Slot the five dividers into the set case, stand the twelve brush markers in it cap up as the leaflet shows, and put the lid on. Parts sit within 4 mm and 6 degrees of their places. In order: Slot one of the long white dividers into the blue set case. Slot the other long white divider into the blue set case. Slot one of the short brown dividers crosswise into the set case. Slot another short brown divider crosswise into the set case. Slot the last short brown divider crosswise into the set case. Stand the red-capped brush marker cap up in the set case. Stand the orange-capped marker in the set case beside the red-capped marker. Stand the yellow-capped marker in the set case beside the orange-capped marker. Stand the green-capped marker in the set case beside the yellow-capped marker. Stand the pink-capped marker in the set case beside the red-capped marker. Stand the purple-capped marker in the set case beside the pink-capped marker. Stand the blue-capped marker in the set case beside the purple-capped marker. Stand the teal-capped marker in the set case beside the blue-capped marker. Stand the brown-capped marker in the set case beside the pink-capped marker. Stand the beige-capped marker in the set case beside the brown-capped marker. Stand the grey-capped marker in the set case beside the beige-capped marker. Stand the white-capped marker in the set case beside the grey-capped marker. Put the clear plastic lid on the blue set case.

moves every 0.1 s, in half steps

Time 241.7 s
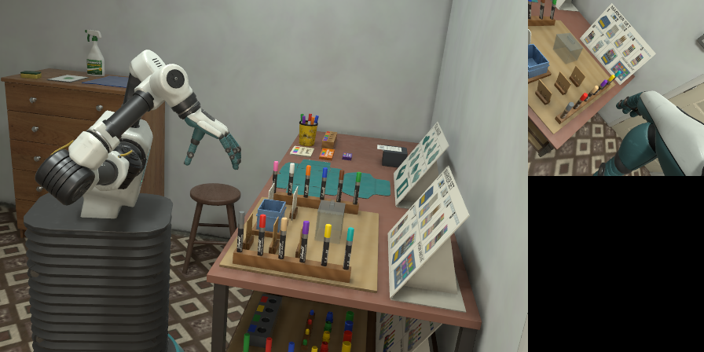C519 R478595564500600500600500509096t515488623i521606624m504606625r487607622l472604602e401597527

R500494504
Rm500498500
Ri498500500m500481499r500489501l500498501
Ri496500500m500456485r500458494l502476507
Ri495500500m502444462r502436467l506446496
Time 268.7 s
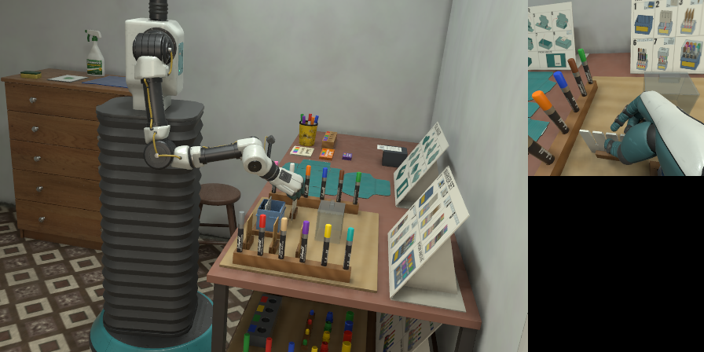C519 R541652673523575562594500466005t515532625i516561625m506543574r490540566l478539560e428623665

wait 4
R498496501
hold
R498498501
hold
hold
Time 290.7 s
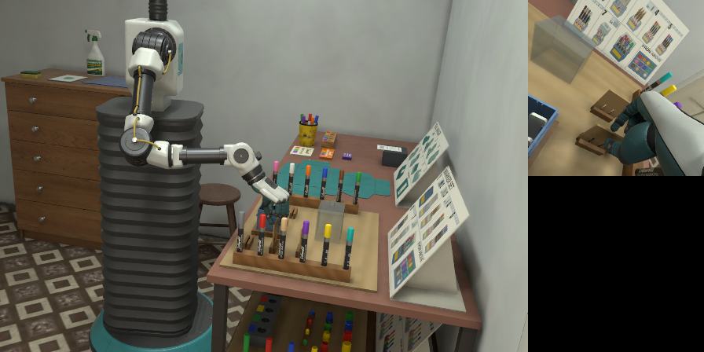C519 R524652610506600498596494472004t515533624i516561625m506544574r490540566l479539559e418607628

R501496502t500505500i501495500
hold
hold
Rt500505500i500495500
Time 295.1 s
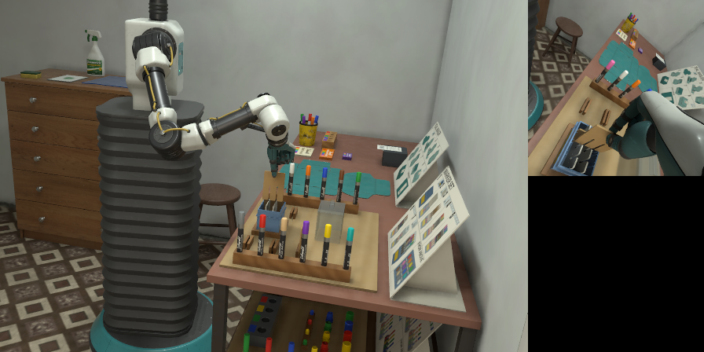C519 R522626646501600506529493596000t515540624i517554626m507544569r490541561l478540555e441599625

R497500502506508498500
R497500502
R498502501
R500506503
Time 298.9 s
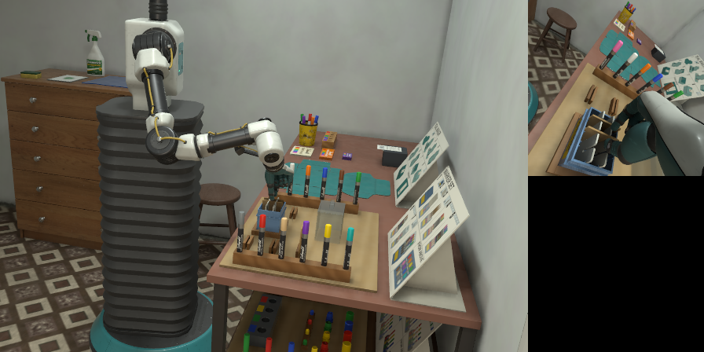C519 R522644644503600508535492593006t516532625i516562625m507544571r490541563l479539557e438605630

R512484479500528500500t500501499i500499500m500500502r500500502
R514494472500534500500r500500502l500500502
R517500470500536500500m500500502r500500502
R519500469498538501500m500500502
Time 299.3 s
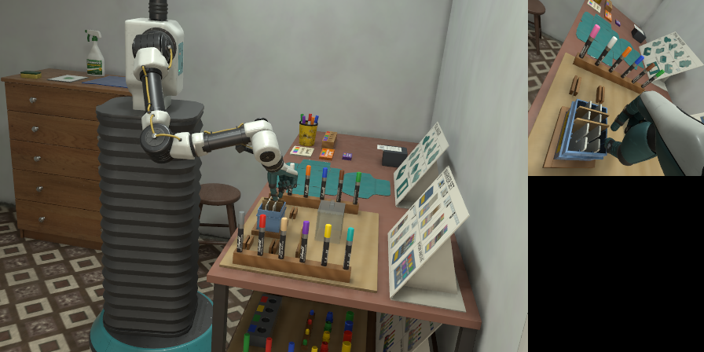C519 R526643637504600507557492582004t516533624i516561625m507544573r490541565l479539560e434602626

R519500469498540501500r500499501
R517500470500538500500
R516500468499538498500
R517500470497538500500
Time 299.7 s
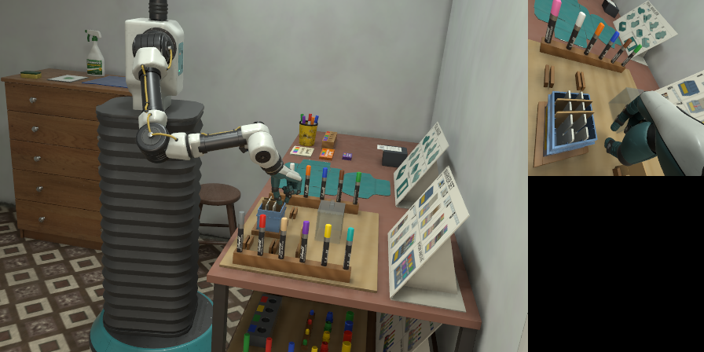C519 R529644631505600506575492565004t516533624i516561625m507544574r490540566l479539560e432602624

R517500470498538501500
R517500470500538500500
R519500469500538500500
R519500469498538501500
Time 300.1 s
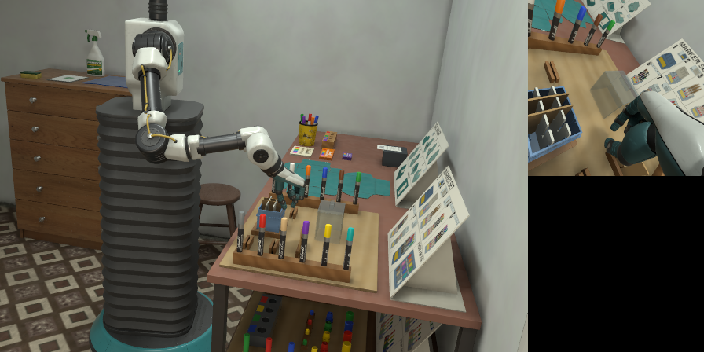C519 R534644623506600504592493539004t516533624i516561625m507544574r490540566l479539560e431603625

R519500469497538500500
R517500470497538500500
R517500470500538500500
R519498469500540500500
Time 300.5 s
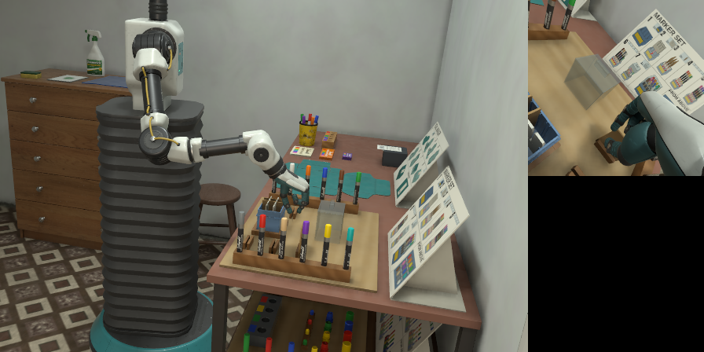C519 R538645616506600502599494512004t516533624i516561625m507544574r490540566l479539560e433605628

R517498470498538501500
R517500470497538500500
R517500470497538500500
R517500472498536501500
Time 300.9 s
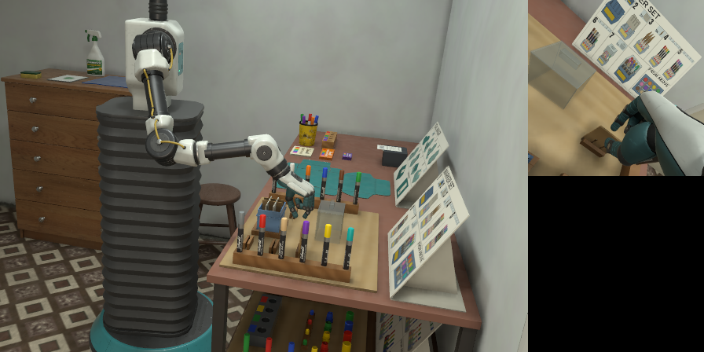C519 R541645610506600500599494487004t516533624i516561625m507544574r490540566l479539560e437607632

R513508478498528501500
R510518483498520501500
R504528492500512500500
R502528499
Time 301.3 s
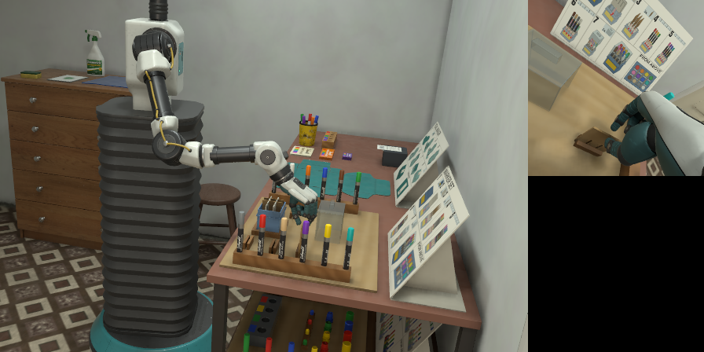C519 R543650606505600499596495472004t516533624i516561625m507544574r490540566l479539560e441608636

R500520503
hold
hold
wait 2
Rt499503500i500496500
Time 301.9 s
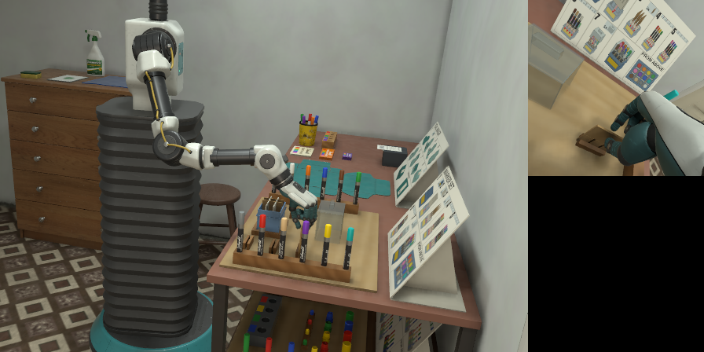C519 R544652606506600499596494472004t516533624i516561625m507544574r490540566l479539560e441609638

hold
Ri500496500
Rt500503500i501496500
Ri500496500
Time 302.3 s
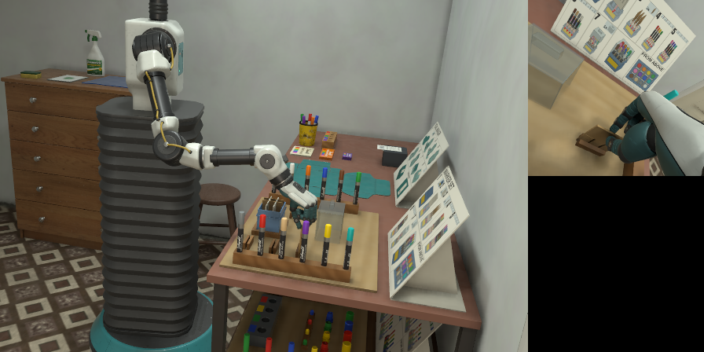C519 R544652606506600499596494472000t515537624i516556625m507544574r490540566l479539560e441609638

Rt500503500i500496500
Rt500503501i500496500
Rt500501501
Rt501502499i501496498m500500499r500500499l500500499
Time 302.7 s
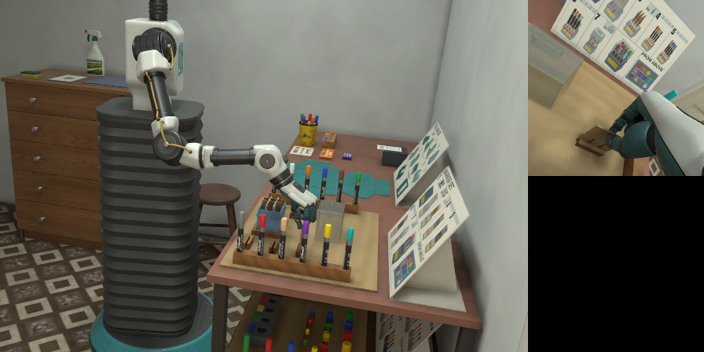C519 R544652606506600499596494472000t515538625i516554626m507544574r490540566l479539560e441609638

Rt501503498m500500497r500500498l500500497
R498494501t501507498i501494498r500500497
R498480501m500500497r500500497
R498462504t500506499m500500497l501501498
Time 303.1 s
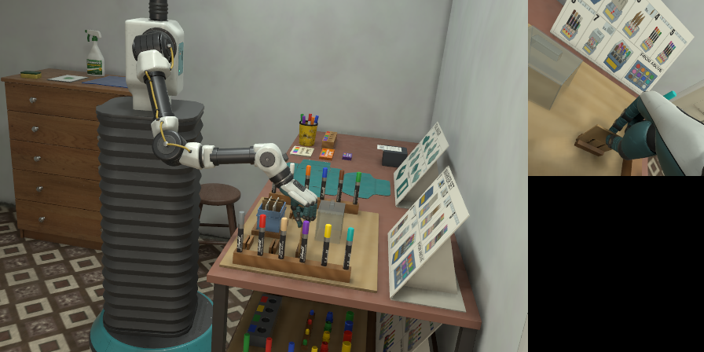C519 R543650605505600499596494472000t515539625i516553626m507544571r490540563l478539557e441609637

R499450506499496498500r500501498
R500440510500492500500
R502422516498486501500
R503406525498478501500
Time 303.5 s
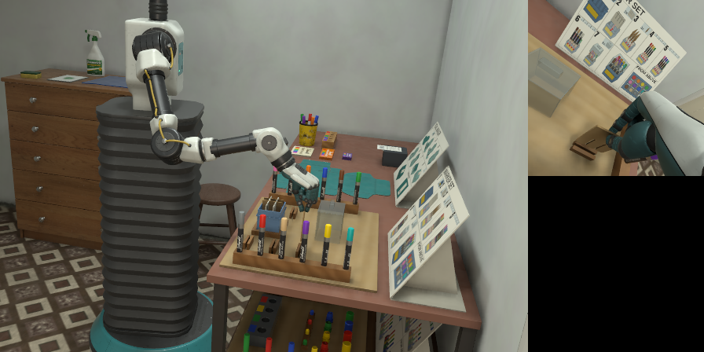C519 R544636608506600498598494479000t515539625i516553626m507544569r491541561l479540555e441606633

R499410528501472502500
R491426529501466502500
R483456530501462502500
R477482529501462502500
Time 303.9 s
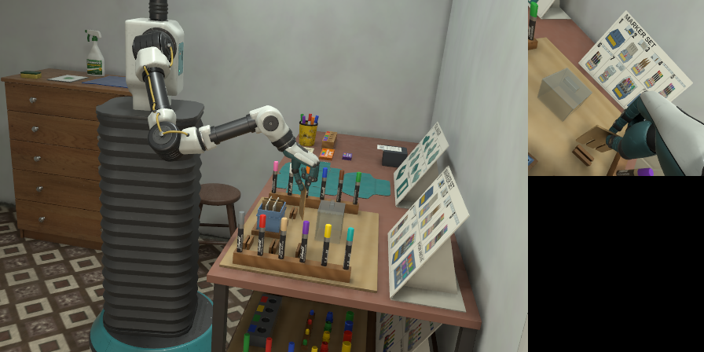C519 R542624614505600500600495504000t515539625i516553626m507544569r491541561l479540555e440600626

R474494529502462499500
R473496527502462499500
R473498527501460502500
R473498527501460502500
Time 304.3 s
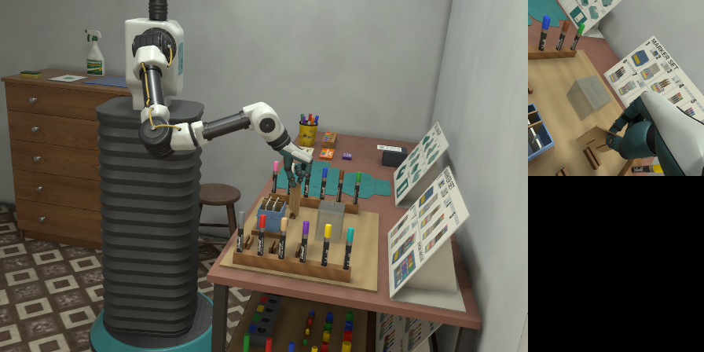C519 R536624619505600501595495532000t515539625i516553626m507544569r491541561l479540555e435596619

R474498529500460500500
R474498529500462500500
R473498527500462500500
R473498527501462502500
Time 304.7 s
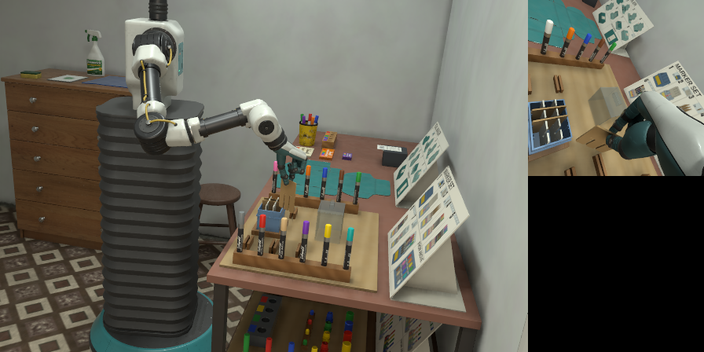C519 R531624625504600502582495557000t515539625i516553626m507544569r491541561l479540555e432592616

R473498527501460502500
R474498529503460500500
R476498528500462500500
R474498529500462500500
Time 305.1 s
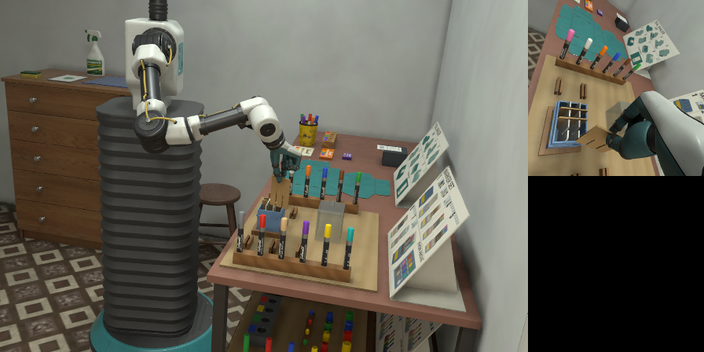C519 R525625630503600503563495578000t515539625i516553626m507544569r491541561l479540555e433591614

R474498529501462502500
R474498529501462502500
R477498529500462500500
R481500531500464500500
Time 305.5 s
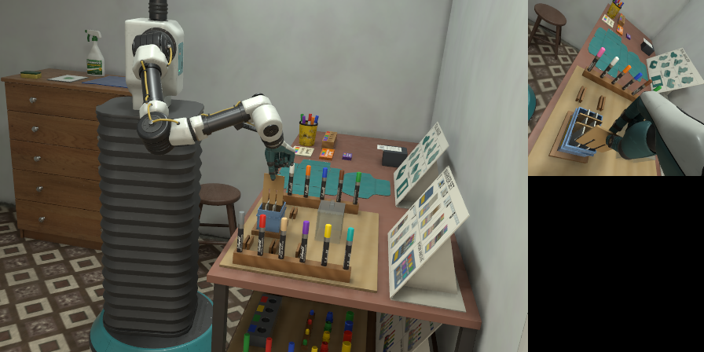C519 R520625636502600504539495592000t515539625i516553626m507544569r491541561l479540555e435592616

R490504530501472502500
R499506528501482502500
R503502518498490501500
R500500507
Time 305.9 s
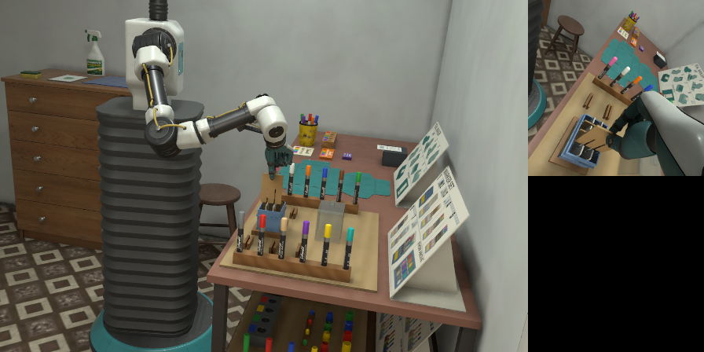C519 R520626640501600505528495596000t515539625i516553626m507544569r491541561l479540555e439596621

hold
hold
hold
R498498501500504497500
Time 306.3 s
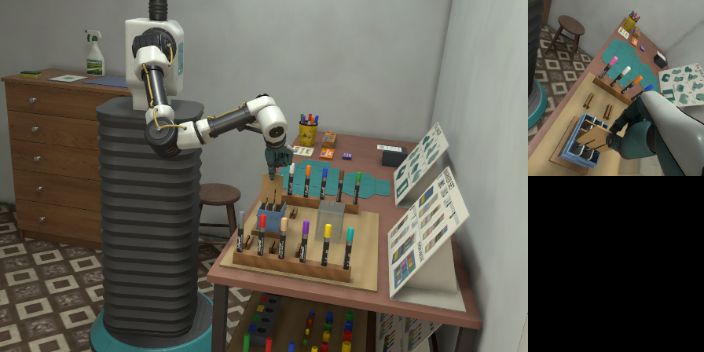C519 R520626640501600505528495596000t515539625i516553626m507544569r491541561l479540555e439596621

R497500502502508493500
R495504504502506493500
R497508502502504496500
R500510503
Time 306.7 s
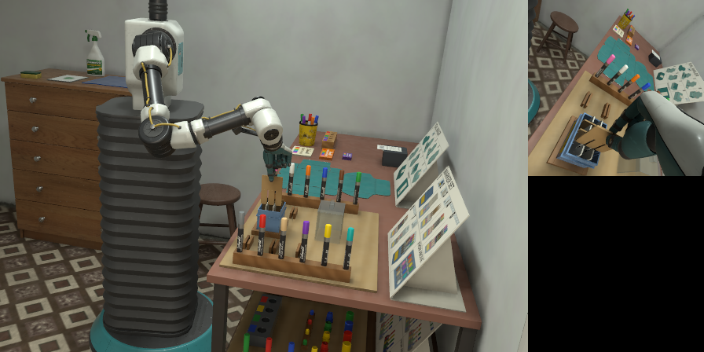C519 R519628640505600506532493595000t515539625i516553626m507544569r491541561l479540555e435595619

R500508503
R500508503
R500508503
R500510503
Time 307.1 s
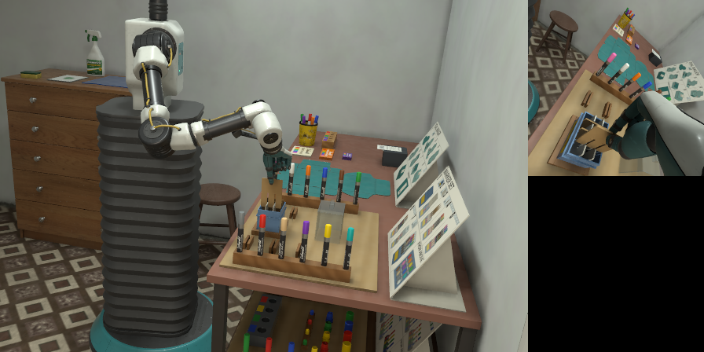C519 R520631640505600506532493595000t515539625i516553626m507544569r491541561l479540555e435596620

R500510503
R500508503
R500508503
R498506501
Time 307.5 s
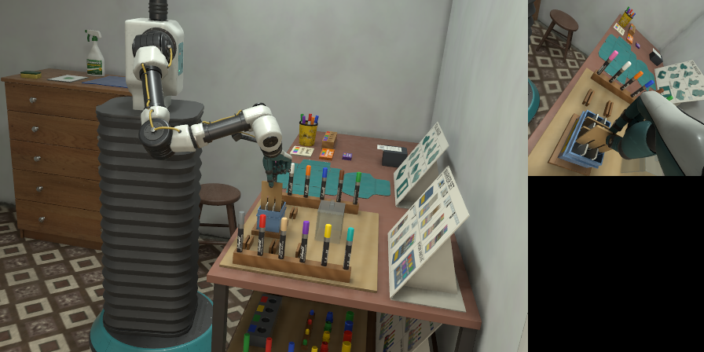C519 R520633640505600506532493595000t515539625i516553626m507544569r491541561l479540555e435598621

R498502501
hold
hold
R500508503
R500520503
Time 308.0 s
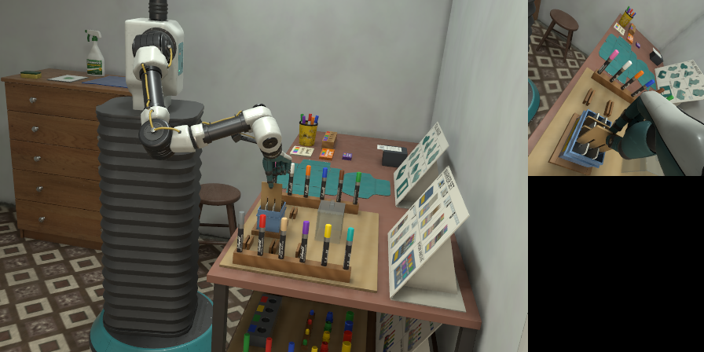C519 R520634640505600506532493595000t515539625i516553626m507544569r491541561l479540555e435598621

R500532503
R500538503
R500542503498498501500
R500540503
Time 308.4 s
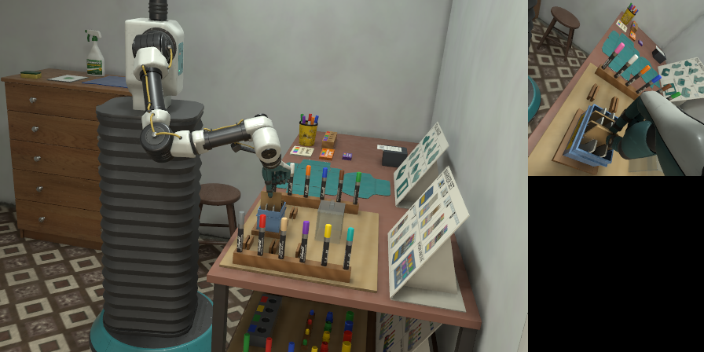C519 R520641640505600506532493595000t515539625i516553626m507544569r491541561l479540555e435602625

R500536503
R500534503
R498528501
R498520501
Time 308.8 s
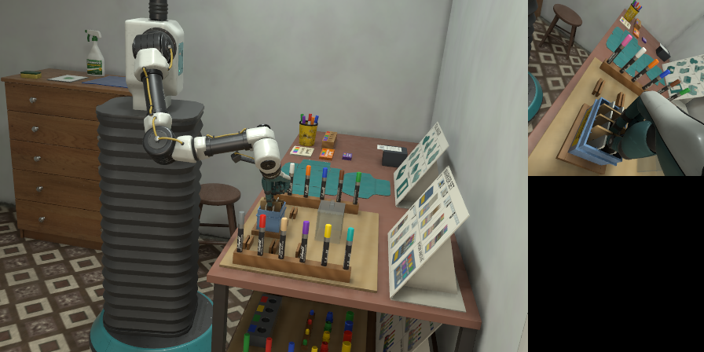C519 R520650641504600506531493595000t515539625i516553626m507544569r491541561l479540555e436605629

R498510501
hold
hold
R498498501t501503499i501497499
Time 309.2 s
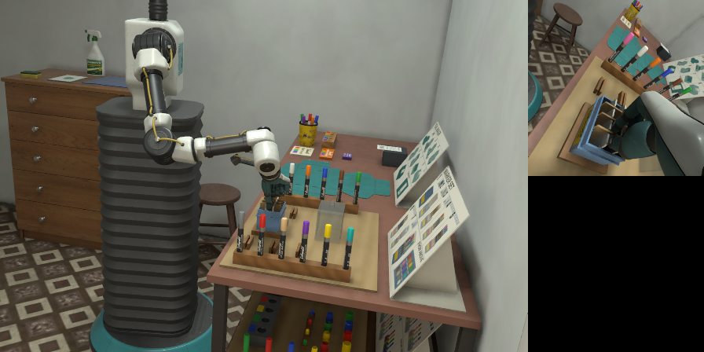C519 R520651640504600506531493595000t515539625i516553626m507544569r491541561l479540555e436605630

R497496500t501500500i500499500
R499492498t500498500i500502500
R499486498t500496500i499504500
R497472500t500489500i499511499m500500501r500500501l500500501
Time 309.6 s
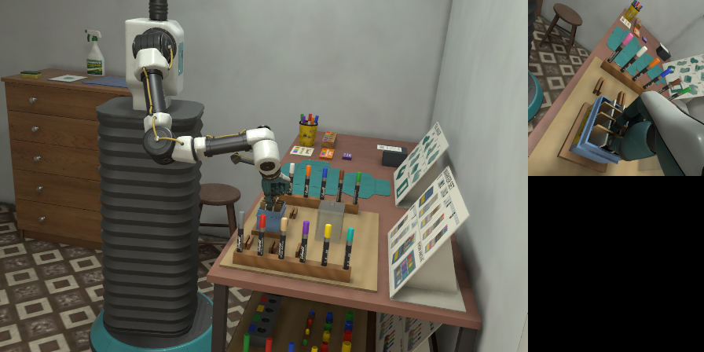C519 R520650640504600506531493595000t515536625i516556626m507544569r491541561l479540555e436605629

R497458500t500488500i498516499m500500503r500500502l500500502
R498436494502504499500i499512499m500500502r500499503l500499503
R499422486504508502500i499505500m500500502r500500502
R496432471508516504500t500499500m499500502r500500502l500499502
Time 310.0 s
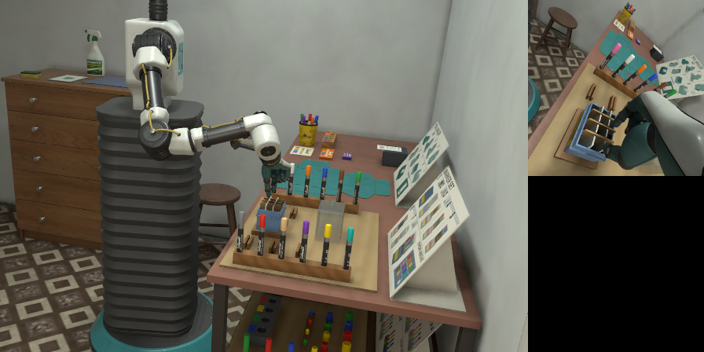C519 R519637637504600507535492593016t515526625i515569625m507544572r491540564l479539558e434599622

R495454456511524504500r499500502
R492474446515530506500i500499500m500500502
R492486442515534506500
R492492439515534506500
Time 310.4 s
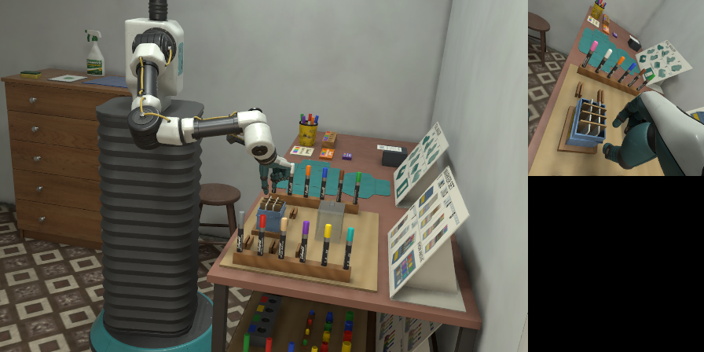C519 R518632628502599515552486584015t515526625i515569625m506543573r490540566l479539559e429587611

R492494436515534506500
R492492436516534508500
R491492437516534508500
R492494439515534506500
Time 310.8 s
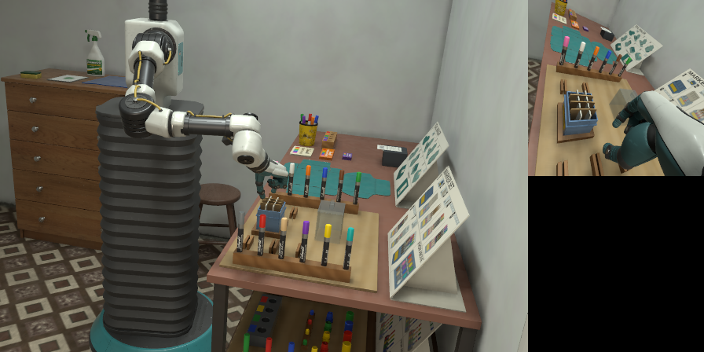C519 R516631614501597526572481567015t515526625i515568625m507543574r490540566l479539559e424577605

R492494439515534506500
R490492440515534506500
R490492440513534508500
R492492439513534508500
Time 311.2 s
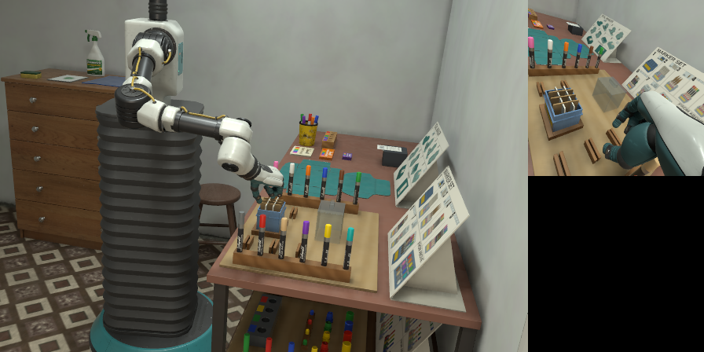C519 R515630599505593537589479541015t515526625i515568625m507543574r490540566l479539559e422570601

R490492440515534506500
R489494438515534506500
R490494440513534508500
R492496449512530506500
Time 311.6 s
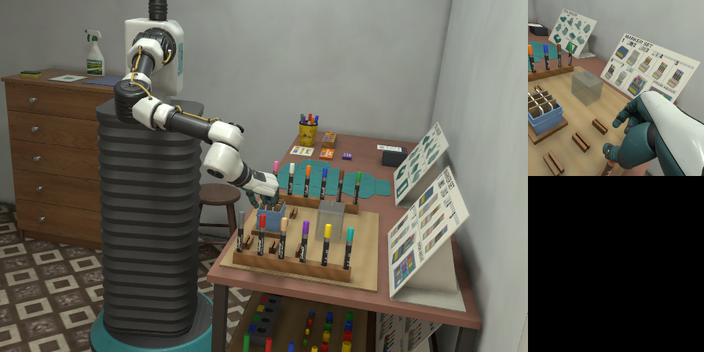C519 R513629586510589544597481516015t515526625i515568625m507543574r490540566l479539559e422567600

R493504460511524504500
R497520482508516504500
R500536500
R502538509501504502500
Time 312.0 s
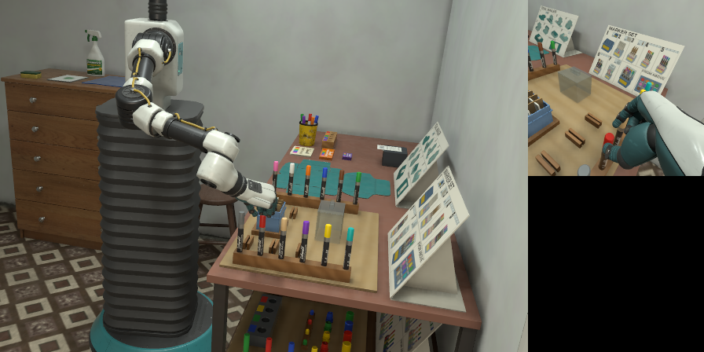C519 R513635583513587548598482506015t515526625i515568625m507543574r490540566l479539559e423571602

R503532510
R500516507
R499504506
hold
R498496504
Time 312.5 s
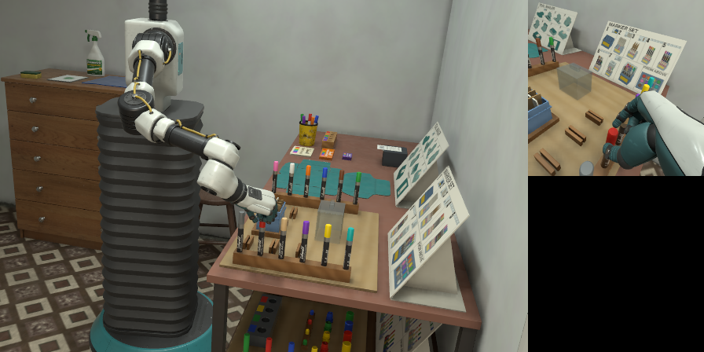C519 R513639583513587548598483505015t515526625i515568625m507543574r490540566l479539559e424575604

hold
hold
hold
R500494503
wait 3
R500494503t500506500i500495500
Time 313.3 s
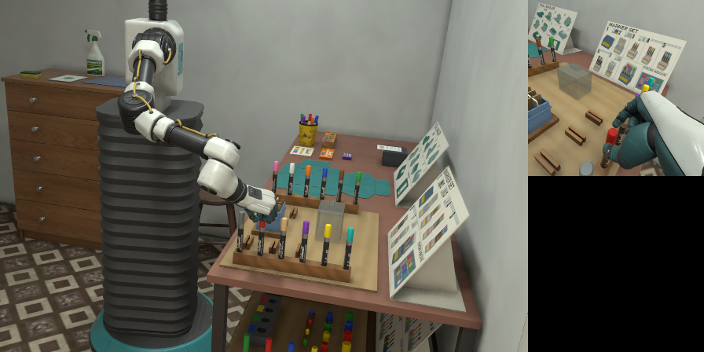C519 R513638583513587548598483505015t515526625i515568625m507543574r490540566l479539559e424575603

R501492504
R501492504497498500500t500506500i500495500
Rt500505500i501495500
R500496503500500500500t500505500i501495500
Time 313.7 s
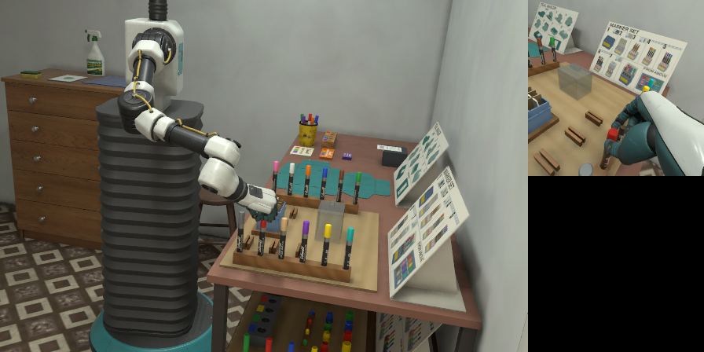C519 R514638583513587547598482506006t515532625i515563626m507543574r490540566l479539559e424574603

Rt500505500i501495500
Rt501506498i501494498
R498494504t501512495i501488495m500500497r500500497l500500498
R498480504t502517493i503483493l501500497
